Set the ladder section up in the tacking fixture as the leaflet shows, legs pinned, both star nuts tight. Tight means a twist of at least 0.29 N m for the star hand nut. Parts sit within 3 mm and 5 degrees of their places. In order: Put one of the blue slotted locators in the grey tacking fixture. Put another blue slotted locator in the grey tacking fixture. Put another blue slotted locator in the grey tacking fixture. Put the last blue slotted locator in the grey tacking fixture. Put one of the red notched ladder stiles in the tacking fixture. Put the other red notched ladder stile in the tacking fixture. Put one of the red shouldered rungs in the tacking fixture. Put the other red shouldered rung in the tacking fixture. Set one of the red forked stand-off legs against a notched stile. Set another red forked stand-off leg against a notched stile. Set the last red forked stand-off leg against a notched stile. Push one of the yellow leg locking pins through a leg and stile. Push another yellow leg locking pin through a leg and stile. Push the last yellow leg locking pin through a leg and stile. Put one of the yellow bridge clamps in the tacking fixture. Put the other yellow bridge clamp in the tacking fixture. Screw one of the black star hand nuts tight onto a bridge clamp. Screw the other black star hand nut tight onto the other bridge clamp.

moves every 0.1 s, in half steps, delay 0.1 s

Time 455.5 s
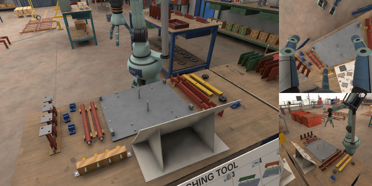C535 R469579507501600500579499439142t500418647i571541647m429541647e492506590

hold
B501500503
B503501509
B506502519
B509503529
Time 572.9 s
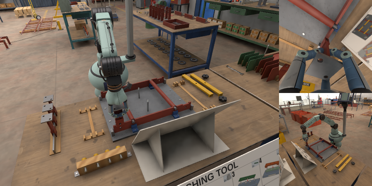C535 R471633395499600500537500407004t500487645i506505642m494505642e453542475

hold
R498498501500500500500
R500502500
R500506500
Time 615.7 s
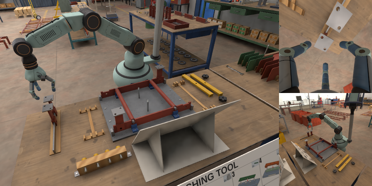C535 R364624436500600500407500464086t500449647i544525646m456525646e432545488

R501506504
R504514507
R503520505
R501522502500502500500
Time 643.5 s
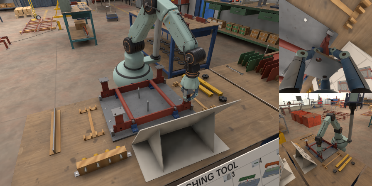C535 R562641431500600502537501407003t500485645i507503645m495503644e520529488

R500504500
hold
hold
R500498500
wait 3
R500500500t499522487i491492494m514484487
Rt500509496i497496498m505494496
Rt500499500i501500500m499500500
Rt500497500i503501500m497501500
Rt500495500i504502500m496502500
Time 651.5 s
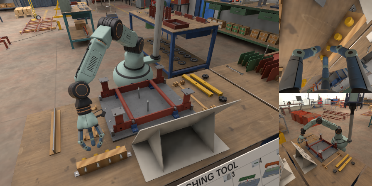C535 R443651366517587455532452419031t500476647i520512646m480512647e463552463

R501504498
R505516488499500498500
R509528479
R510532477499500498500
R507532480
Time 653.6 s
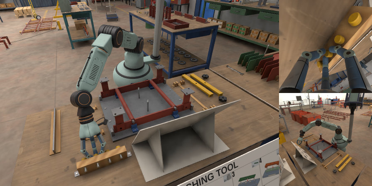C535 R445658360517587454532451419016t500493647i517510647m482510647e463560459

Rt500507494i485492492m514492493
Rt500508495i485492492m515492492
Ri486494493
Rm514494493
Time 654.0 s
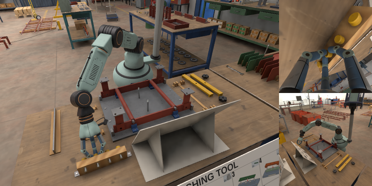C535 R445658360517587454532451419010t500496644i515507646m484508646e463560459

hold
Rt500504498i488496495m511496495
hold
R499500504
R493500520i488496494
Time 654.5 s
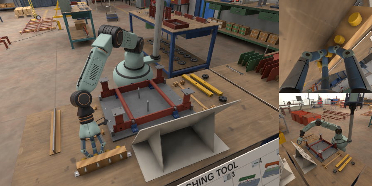C535 R445658360517587454532451419010t500496645i516507646m484508646e463560459

R486500539
R481500546m512496494
R481500546
R488498532
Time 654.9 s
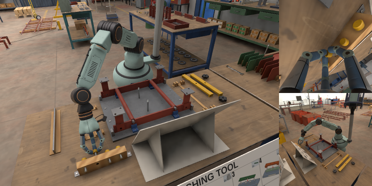C535 R443658367517587454532451419010t500496645i515507646m484508646e462555462

R493496519
R496478509i487496494m513496494
R499454502501500498500
R500426500
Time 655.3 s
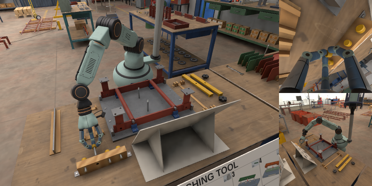C535 R441656372517587454532451419010t500496645i515507646m484508646e461551465

R500404500501500498500t500505497i486496493m514495493
R499398504501500496500t500506496i484495492m515494492
R498404509503500495500t500508495i483494491m517493491
R498424515t500507496
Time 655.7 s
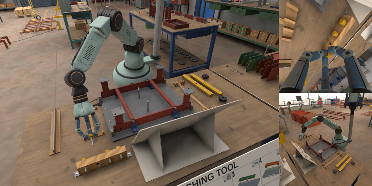C535 R441637372519587454530450419010t500496644i515507646m484508646e463542470

R498438523501500498500
R498452530501500496500
R496464538
R493468553501498498500
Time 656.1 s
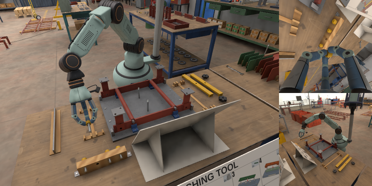C535 R440622377521587455529451418010t500496644i515507646m484508646e464534477

R495468568503498495500
R496476561
R496488549501500498500
R495492551503500495500
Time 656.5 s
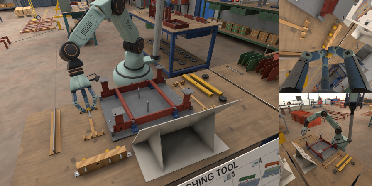C535 R439616390524587456528450418010t500496644i515507646m484508646e466526486

R493494566503500495500
R490496587503500495500
R492498602503500495500
R491500608504500493500
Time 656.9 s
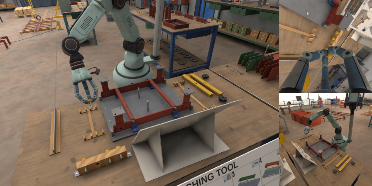C535 R438615405526586457526450417010t500496644i515507646m484508646e468520494

R492500610504498493500t500506497i482494491m518494491
R491500608504498493500
R489500608505500495500
R490500610505500495500
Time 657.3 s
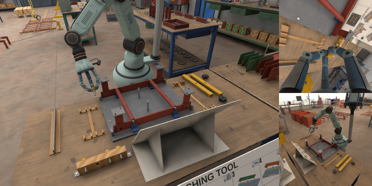C535 R436614429531585458524450417010t500496644i515507646m484508646e470514506

R490500610504498493500
R490502610506498492500
R489502608507500494500
R490502610505500495500
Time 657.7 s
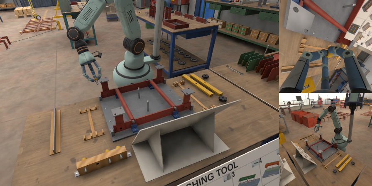C535 R434614453535585460522451416010t500496644i515507646m484508646e473510515

R490504610505498495500
R490508610505498495500
R489514606505500495500
R491526598505500495500
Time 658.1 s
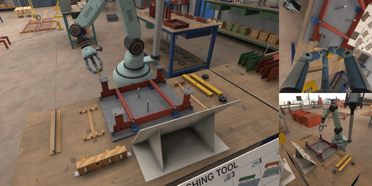C535 R432615478538584461520452415010t500496644i515507646m484508646e474508522

R492538585505498495500t500505497i481495490
R494550562
R496562538503498497500
R497576519
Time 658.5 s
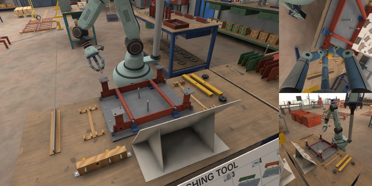C535 R431623496541583462518452414010t500496644i515507646m484508646e467509524

R499584504503500497500
R501570498
R502556493
R507558481m519495490
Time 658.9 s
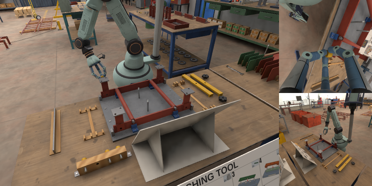C535 R431640498543583464517453413010t500496644i515507646m484508646e452515521

R511566472
R511560470t500504498
R508544477
R505524488
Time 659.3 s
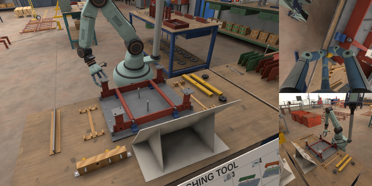C535 R433653493543583464517454413010t500496644i515507646m484508646e441522515

hold
hold
hold
hold
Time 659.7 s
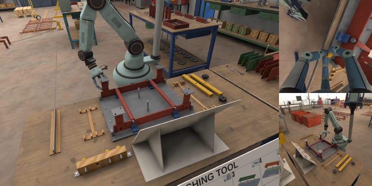C535 R434656491543583464517454413010t500496644i515507646m484508646e440523513

R499498496
R500496492
R499496490
R499496490
R497496490
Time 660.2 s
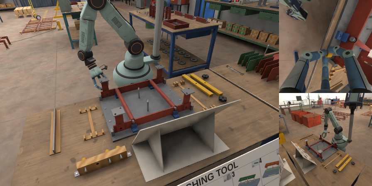C535 R433656490543583464517454413010t500496644i515507646m484508646e440523513

R498498492
R500500494
R503500495
R503500495
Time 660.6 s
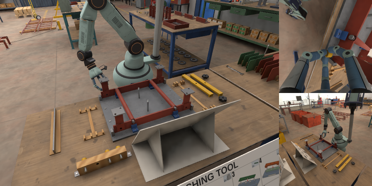C535 R433655488543583464517454413010t500496644i515507646m484508646e441523512

R501498496
R501498496i480494489
R503500495
R503500495t500503498
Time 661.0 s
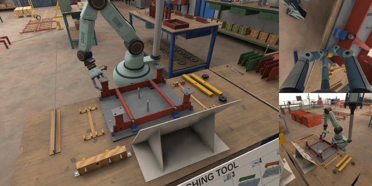C535 R434655487543583464517454413010t500496644i515507646m484508646e441523511

R502500493
R502500491
R504500491i481495490
R504500491
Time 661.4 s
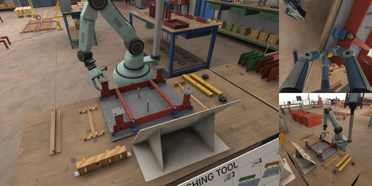C535 R434655486543583464517454413010t500496644i515507646m484508646e442523510

R504498491
R504498491t500503499
R504500491
R504500491
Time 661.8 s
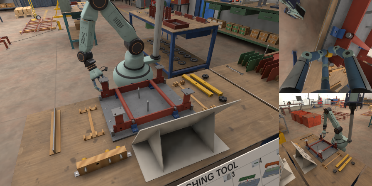C535 R435655483543583464517454413010t500496644i515507646m484508646e443523509

R504500491
R503500489
R503500489
R504498491
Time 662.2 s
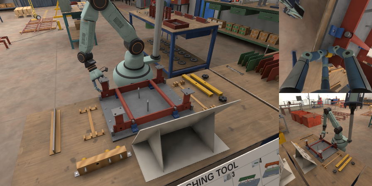C535 R436655481543583464517454413010t500496645i515507646m484508646e443523508

R504498491
R504500491i480494489
R504500491
hold
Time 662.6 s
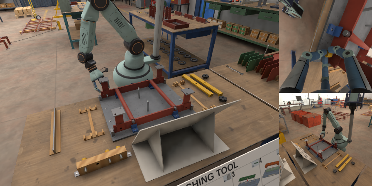C535 R437655479543583464517454413010t500496645i515507646m484508646e444523507

hold
hold
Rt500502499i490497495m510497495
Rt500499500i499500500m501500500
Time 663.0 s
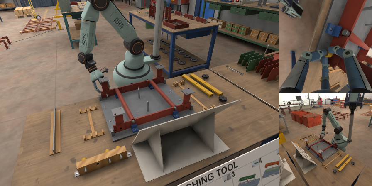C535 R437655478543583464517454413010t500496645i515507646m484508646e444523506

Rt500498500i502501500m498501500
Rt500496500i503502500m497502500
Rt500484501i508505500m492505500
Rt500484501i508506500m491506500
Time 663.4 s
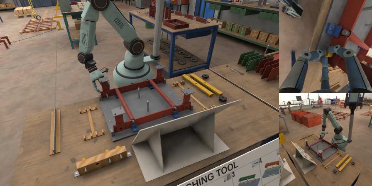C535 R437655478543583464517454413016t500493645i518508646m481509646e444523507

Rt500487501i503503500m496504500
Rt500494501i498500500m502500500
Ri497499500m505498500
R499500504
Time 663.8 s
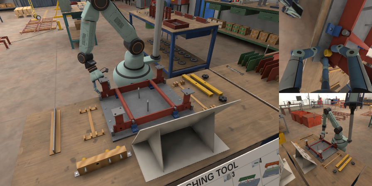C535 R437655478543583464517454413034t500477646i522512646m477513646e444523507

R497500511
R494500518
R497500519
R503500520502500499500
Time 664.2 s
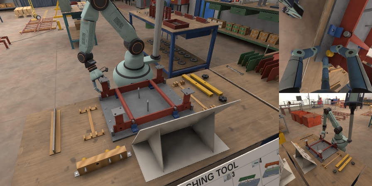C535 R436655481543583464517453413031t500477646i521512646m480512646e444523508

R509500518
R516500512
R516500506
R514498498
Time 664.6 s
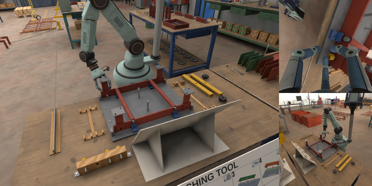C535 R439655484543583465517454413031t500477646i521512646m480512646e444522509

R509498494
R505498495
R502496493
R502496493
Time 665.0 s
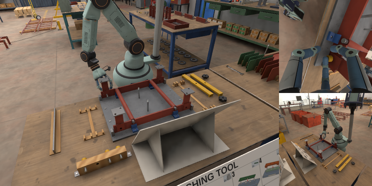C535 R440655483543583465517454413031t500477646i521512646m480511646e445522509

R502498493
hold
R500500500m500501501
R500500500
Rm499502501
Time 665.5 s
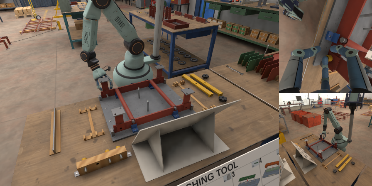C535 R441654483543583465517454413030t500477646i521512646m480510646e446521509

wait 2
R494488516m499503500
R488476532
R487474537m500501500
R488474532m500499500
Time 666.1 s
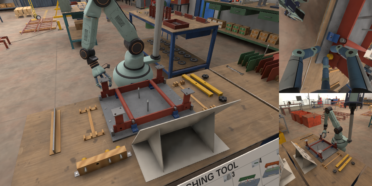C535 R439651487543583464517454413032t500477646i521512646m479513647e447520512

R493470520
R496460509
R499438504
R500418500502500499500
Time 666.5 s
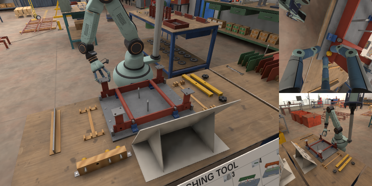C535 R437643491543583464517454413031t500477646i521512646m479512647e452516517

R503416495
R502424485502498499500
R503434466
R504442445
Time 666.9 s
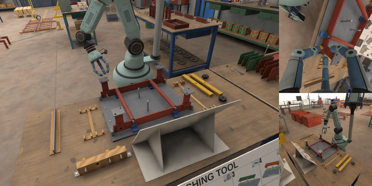C535 R438625489542584466518455412031t500477646i521512646m479512647e469509521

R507456426502500499500
R509468411502500499500
R510480404501500498500
R510490398
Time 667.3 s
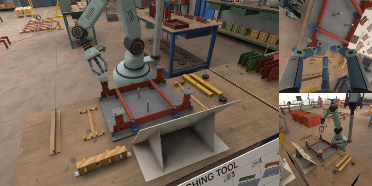C535 R440616472543585468518457411031t500477646i521512646m479512647e476509520

R512496396499500498500
R511498392500498500500
R510500390500500500500
R511502392500500500500
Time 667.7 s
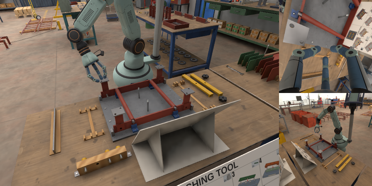C535 R442615449544585470519459411031t500477646i521512646m479512647e472511512

R511502392502500499500
R511502392
R511502392499500498500
R511500392499500498500
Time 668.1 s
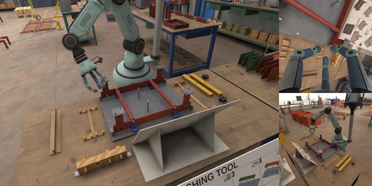C535 R444615425544585472519461410031t500477646i521512646m479512647e468517500

R511502392500500500500
R513502391500500500500
R512504389502500499500
R510508390
